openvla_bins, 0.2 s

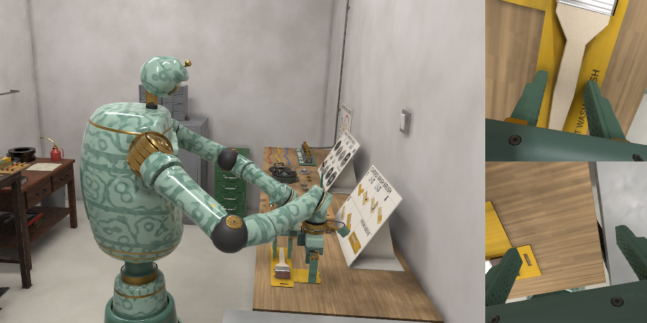R 197 312 1244, -4 96 26, -7 26 -96, 100. L 140 330 1522, -3 99 11, -100 -4 6, 40. Base. Camera 729, 3 -97 -26

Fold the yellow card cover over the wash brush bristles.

130 128 140 128 128 128 232 128 128 128 105 127 129 92 128 128 128
